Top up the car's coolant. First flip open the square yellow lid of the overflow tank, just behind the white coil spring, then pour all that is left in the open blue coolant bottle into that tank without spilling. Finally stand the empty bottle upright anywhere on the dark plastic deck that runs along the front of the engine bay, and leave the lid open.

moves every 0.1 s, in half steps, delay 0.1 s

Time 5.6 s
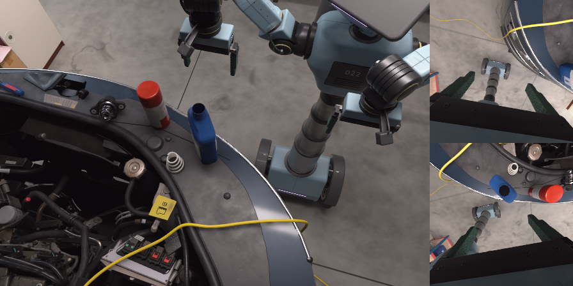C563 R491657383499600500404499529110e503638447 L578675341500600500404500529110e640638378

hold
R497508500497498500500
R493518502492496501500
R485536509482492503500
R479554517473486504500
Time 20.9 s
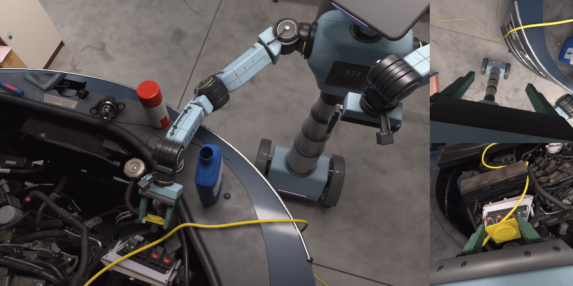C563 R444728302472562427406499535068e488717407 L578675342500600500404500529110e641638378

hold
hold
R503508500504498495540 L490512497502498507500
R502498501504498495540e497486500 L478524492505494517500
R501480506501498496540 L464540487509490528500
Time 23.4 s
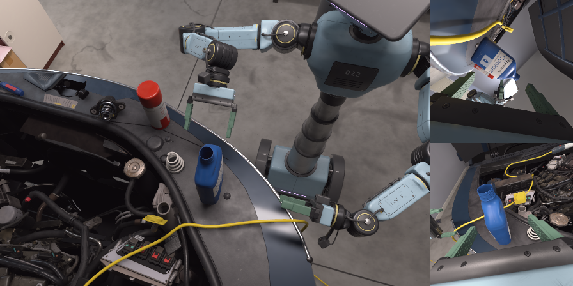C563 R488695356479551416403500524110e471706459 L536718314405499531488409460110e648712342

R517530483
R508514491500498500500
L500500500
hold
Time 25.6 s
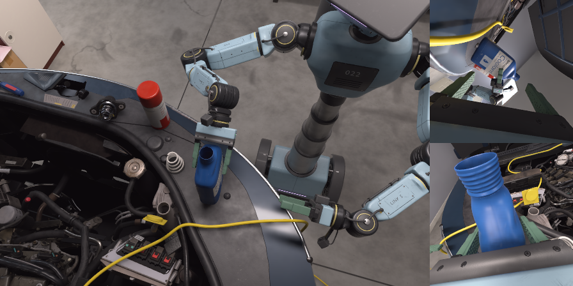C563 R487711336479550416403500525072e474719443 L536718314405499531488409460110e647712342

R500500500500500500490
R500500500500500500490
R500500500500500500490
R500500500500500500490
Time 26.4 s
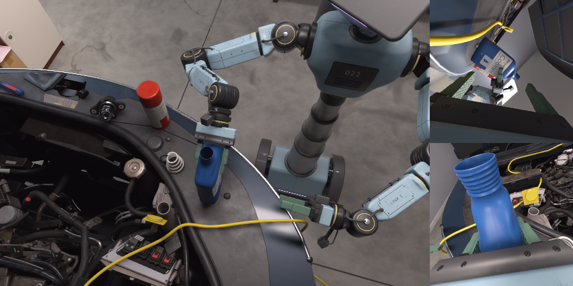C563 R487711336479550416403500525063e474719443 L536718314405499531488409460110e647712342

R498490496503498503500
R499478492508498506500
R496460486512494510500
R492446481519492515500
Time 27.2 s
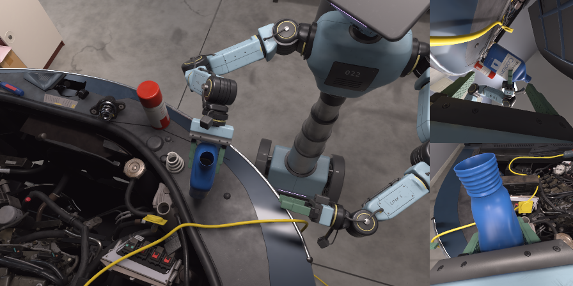C563 R481696330474564427404476513063e478708422 L536718314405499531488409460110e647712342

R442474492527486530500
R434488496526486531500
R429502499526486531500
R425514501526486531500
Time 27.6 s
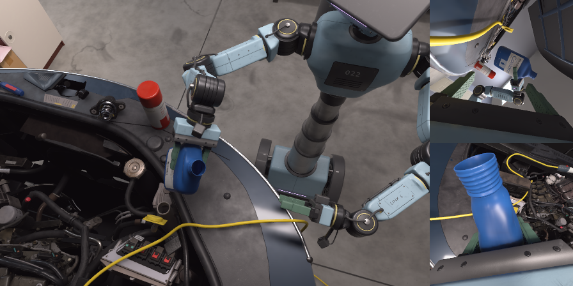C563 R470692328467570437410457498063e479702418 L536718314405499531488409460110e648712342

R423526503525488530500
R423536507526488528500
R423546510527488530500
R424550508526488528500
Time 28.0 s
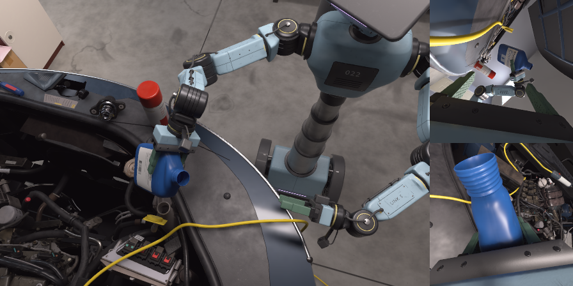C563 R454697329457573447422440480063e480700418 L536718314405499531488409460110e648712342

R428558509527490527500
R430562510528490525500
R436566510528490525500
R440566511527492524500
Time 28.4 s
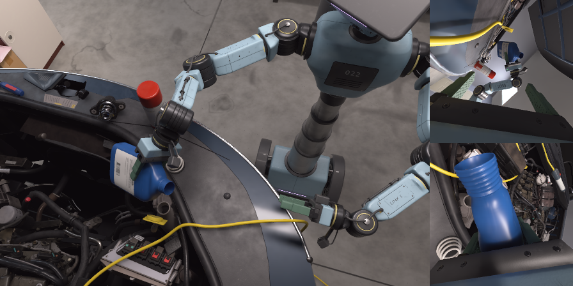C563 R438709331446573458438432461063e479702419 L536718314405499531488409460110e647712342

R447566511526494521500
R454560509525494520500
R465552505522496518500
R473540504517496514500
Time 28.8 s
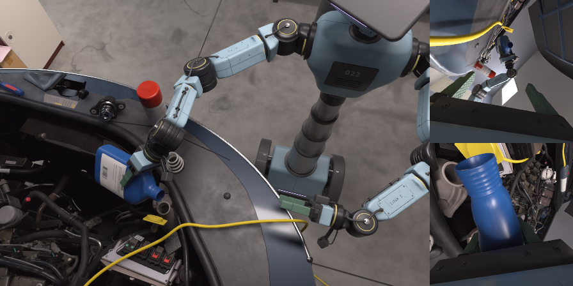C563 R425725333435571471453433443063e480707418 L536718314405499531488409460110e648712342

R485528503514498508500
R490518502508500506500
R497506500503500503500
R499500502502500501500
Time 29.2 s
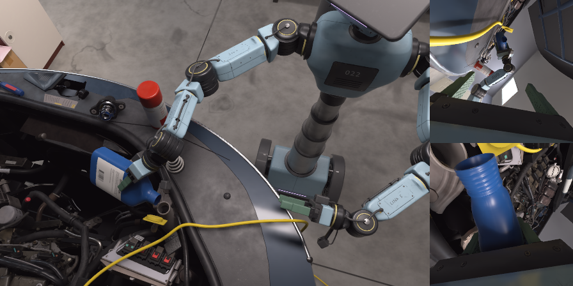C563 R421731333432569476457435437063e481708416 L536718314405499531488409460110e647712342

hold
hold
hold
R500506497502500504500
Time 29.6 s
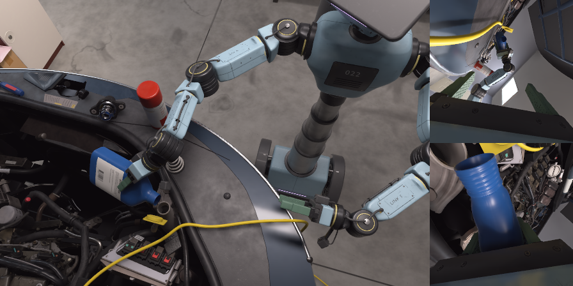C563 R421731333432569476457436437063e481708416 L536718314405499531488409460110e648712342

R499510494502500507500
R499508494505500509500
R500498497507500511500
R503498500506500512500
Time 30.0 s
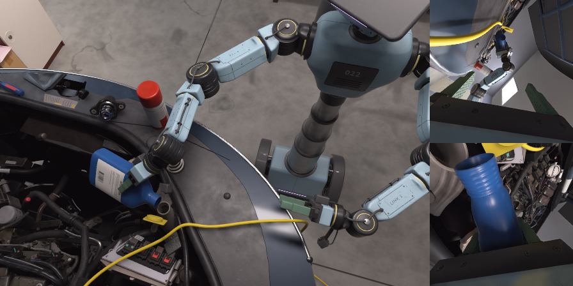C563 R421732332429567477460435435063e481709415 L536718314405499531488409460110e648712342

R506502499506500512500e500500500
R504506498505500509500
R503504497504500508500
R503506500503500505500
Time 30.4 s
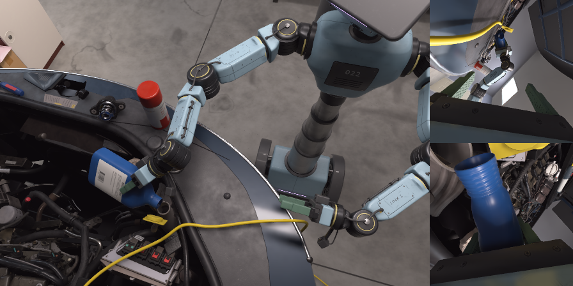C563 R422733332424562480465435432063e482709415 L536717314405499531488409460110e647711342

R503504500502500504500
R503500500502500504500
R501498498502500504500
R501496498502500504500
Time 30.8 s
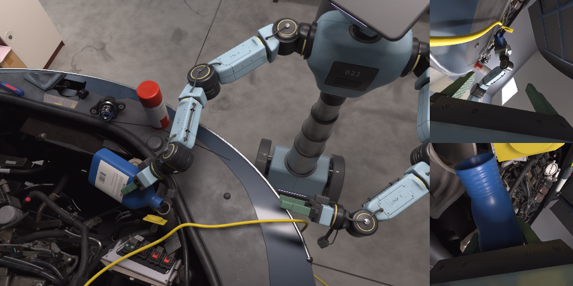C563 R422734332422560481467436431063e482709414 L536718314405499531488409460110e647712342

R500496500502500504500
R502494501502500504500
R500494500502500504500
R500494500503500505500
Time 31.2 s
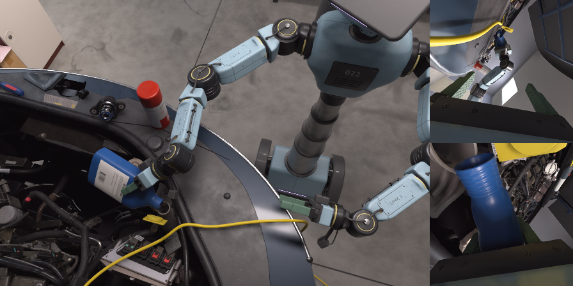C563 R422733332421558482469436430063e482709414 L536718314405499531488409460110e647712342

R500494500
R500494500502500504500
R500494500502500504500
R502496501502500504500
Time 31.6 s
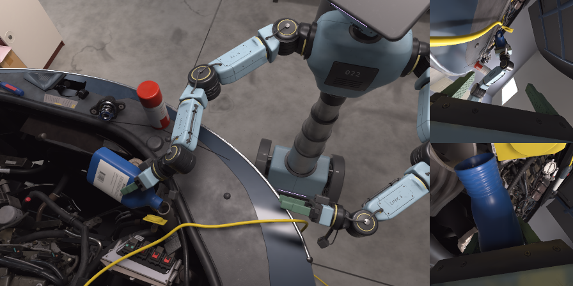C563 R422732332419556484470436429063e483709413 L536718314405499531488409460110e647712342

hold
R499498502500500503500
hold
R500498500
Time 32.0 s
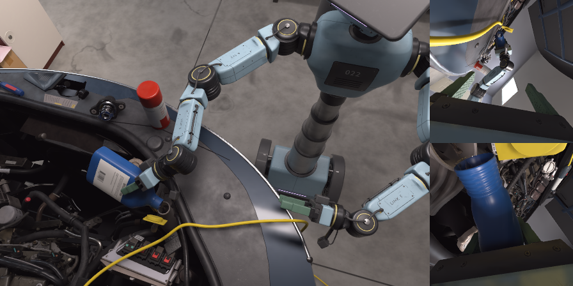C563 R422732332418555484472436428063e482709413 L536718314405499531488409460110e647712342

hold
R500496500502500501500
hold
hold
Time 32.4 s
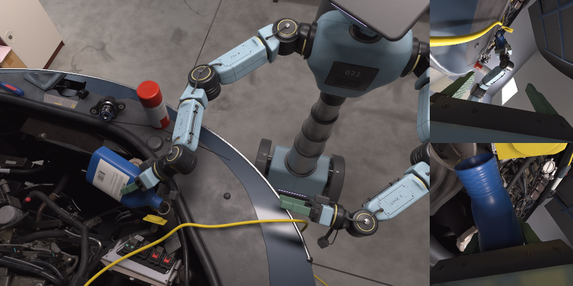C563 R422732332418555484472437428063e483709413 L536718314405499531488409460110e647712342

R502498501
R502498501500500503500
hold
hold
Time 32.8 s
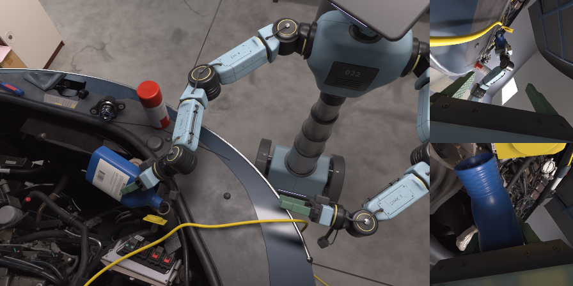C563 R422731332417554484472437428063e483709413 L536718314405499531488409460110e647712342

R501498498
hold
hold
R502496501500500503500
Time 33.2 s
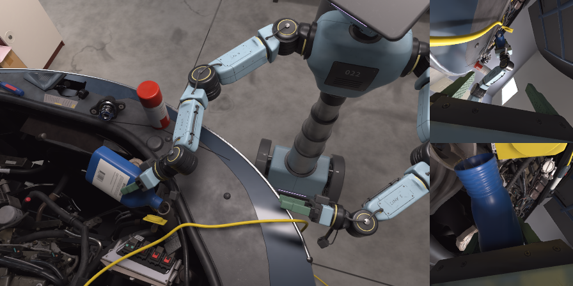C563 R422731332417554484472437428063e483709413 L536718314405499531488409460110e647712342

hold
hold
hold
R500498500502500501500
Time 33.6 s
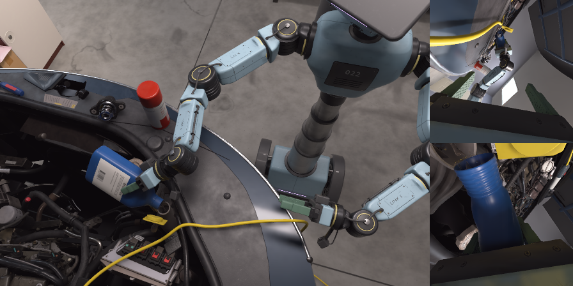C563 R422731332417553484473437427063e483709413 L536718314405499531488409460110e647712342

hold
hold
hold
R500496500500500503500
